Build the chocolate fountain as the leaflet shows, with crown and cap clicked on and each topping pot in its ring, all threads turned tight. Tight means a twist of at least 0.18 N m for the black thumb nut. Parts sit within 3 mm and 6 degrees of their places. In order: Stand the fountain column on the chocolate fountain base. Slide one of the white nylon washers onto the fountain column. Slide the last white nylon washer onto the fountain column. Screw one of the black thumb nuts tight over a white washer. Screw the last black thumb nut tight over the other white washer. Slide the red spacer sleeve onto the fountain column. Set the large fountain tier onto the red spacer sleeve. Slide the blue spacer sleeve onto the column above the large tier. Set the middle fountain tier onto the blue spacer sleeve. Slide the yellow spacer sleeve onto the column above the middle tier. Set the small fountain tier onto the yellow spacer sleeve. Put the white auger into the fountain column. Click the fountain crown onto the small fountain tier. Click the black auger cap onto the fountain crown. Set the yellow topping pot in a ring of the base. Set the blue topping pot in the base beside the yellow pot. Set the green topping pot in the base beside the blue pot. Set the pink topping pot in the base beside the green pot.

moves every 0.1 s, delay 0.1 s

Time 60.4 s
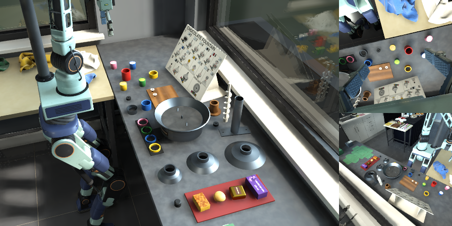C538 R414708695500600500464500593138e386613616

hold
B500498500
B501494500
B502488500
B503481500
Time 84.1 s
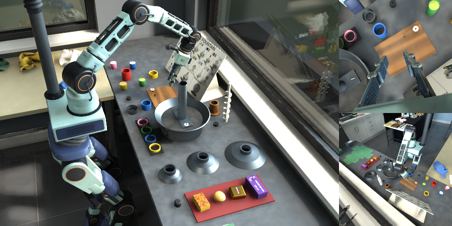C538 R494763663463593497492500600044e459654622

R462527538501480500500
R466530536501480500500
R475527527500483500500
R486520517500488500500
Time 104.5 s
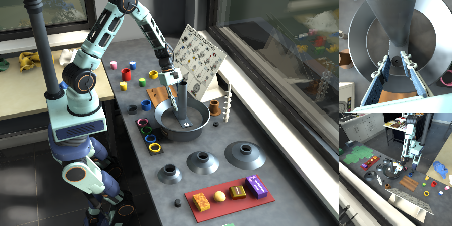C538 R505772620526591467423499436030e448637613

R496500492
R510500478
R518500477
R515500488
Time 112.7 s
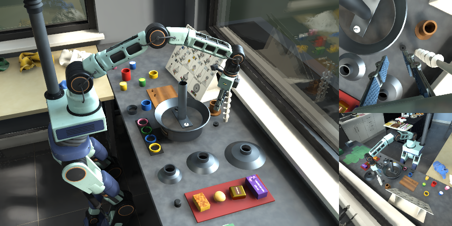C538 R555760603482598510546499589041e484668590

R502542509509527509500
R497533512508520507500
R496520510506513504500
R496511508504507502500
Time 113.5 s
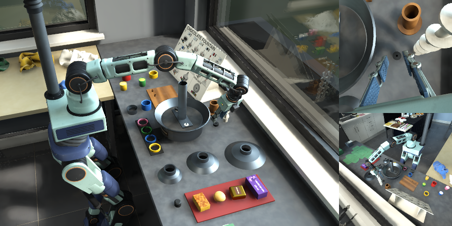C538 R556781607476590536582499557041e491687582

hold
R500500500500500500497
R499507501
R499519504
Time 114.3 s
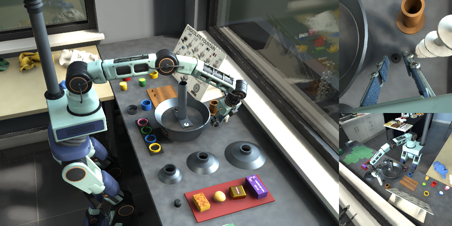C538 R555790610476591535582500557038e492692583

hold
hold
R500500500500500500462
hold
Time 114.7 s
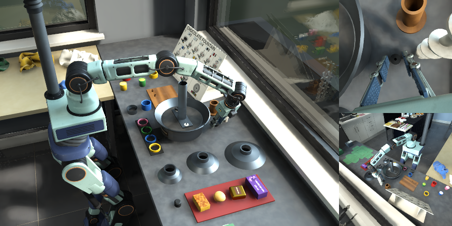C538 R555792610476591535582500557038e492693583

hold
hold
hold
hold
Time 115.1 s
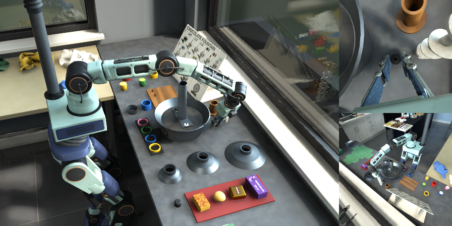C538 R555792610476591535582500557026e492693583

hold
R502492497499498499500
R504479493498496499500
R505464485496490497500
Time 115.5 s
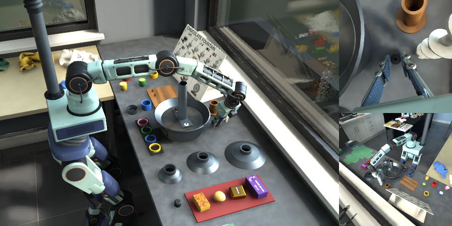C538 R556791610476591534582500557026e492692583

R505455476494483495500
R498452471494479495500
R489453469495478496500
R477461474497479498500e483453505
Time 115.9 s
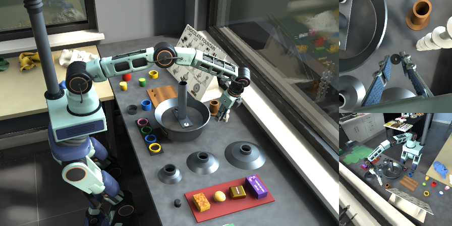C538 R557773600477595522567499574026e489681583

R466469480499481500500e480453506
R454480486501484504500e479457504
R445490491502487507500
R442503497503489508500
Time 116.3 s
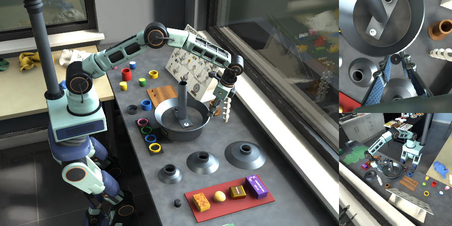C538 R543759591473595514544499590026e481660585

R446515501503490508500
R457521502502492507500
R471521501501493505500
R486514500
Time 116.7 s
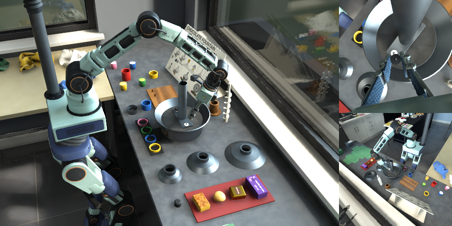C538 R520764590462592512530499595026e475651586

hold
R500501501
R500500501
hold
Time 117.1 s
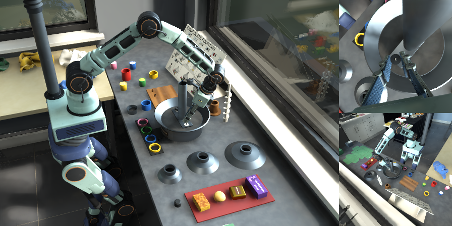C538 R517767590460591511527500596026e476651586

R500500500
R500501500
R500503501
R500504501
R500505500
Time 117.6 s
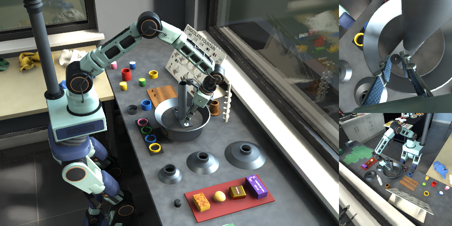C538 R517768590460591511527500596026e476652586

R500505500
R500506500
R500506500
R500500500
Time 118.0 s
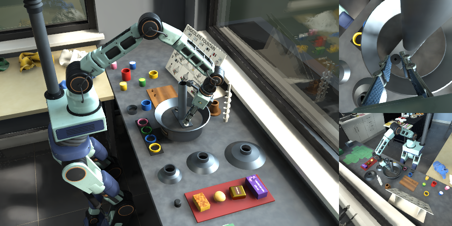C538 R517770590459591511527500596026e477653586

hold
hold
hold
hold
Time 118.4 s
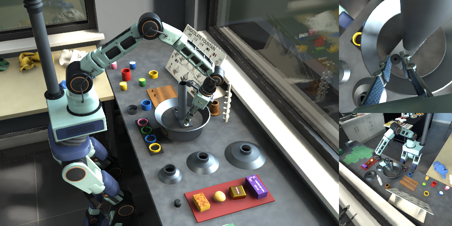C538 R517770590460591511527500596026e476653586

hold
R500496499
R500492499
R500493500
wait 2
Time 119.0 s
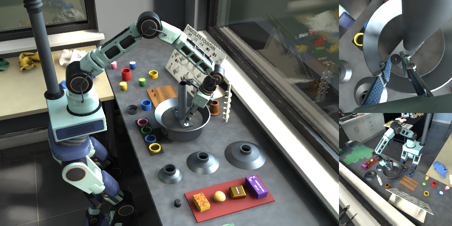C538 R517768590460591511527500596026e476651586

hold
hold
R501501499
R501502499
R501503499
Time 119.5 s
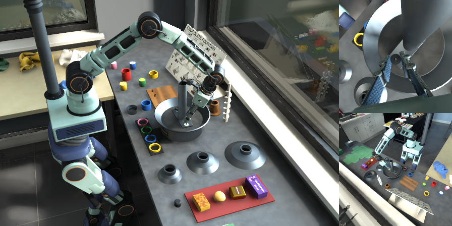C538 R517768590460591511527500596026e476652586

R500504500
R500505500
R500505500
R500505500
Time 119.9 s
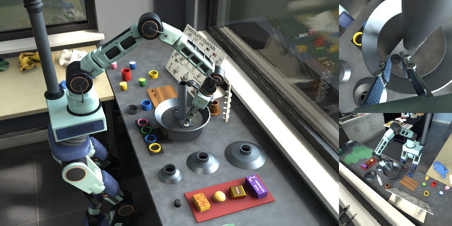C538 R517770590460591511527500596026e477653586

R500505500
R500506500
R500505500
hold
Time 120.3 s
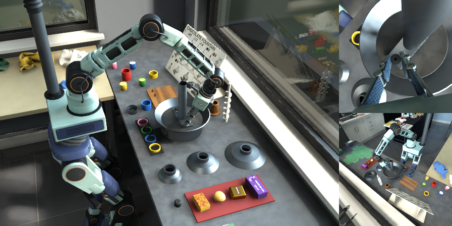C538 R517772590459591511527500596026e477654586

R500500500
hold
hold
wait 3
R500501500500511500500
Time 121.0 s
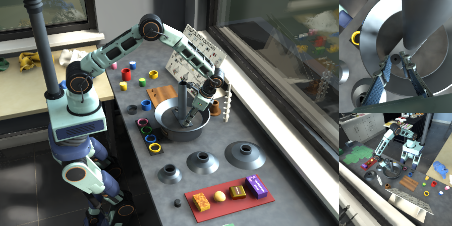C538 R517772590460591511527500596026e477654586

R500501499500522500500
R500501499500527500500
R500501499499527500500
R500501499499527500500
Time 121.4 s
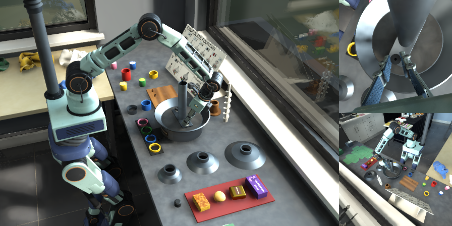C538 R517772590465591524555500583026e477652583

R500501499500525500500
R500501499499515500500
R500501500499505500500
hold
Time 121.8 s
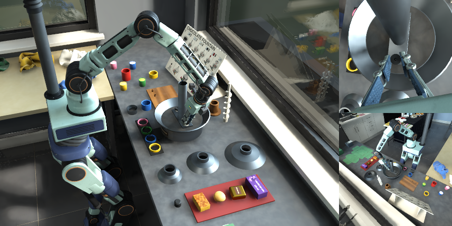C538 R517772589473591533577500564026e474648580

hold
R501501500500500500510
R501501500500499500503
R499501499
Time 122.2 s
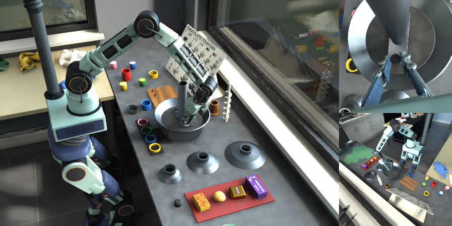C538 R517772589474591533577499563030e474648580

R496501497
R499501492
R506501486
R510501486499500501500
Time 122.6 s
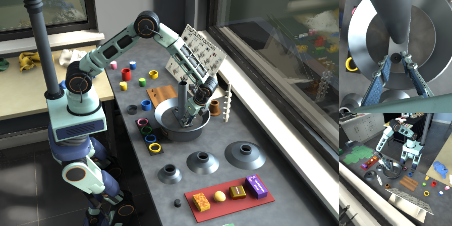C538 R518772587474591533577499564030e475649579

R511501495
R503500509
R489500523
R482499523
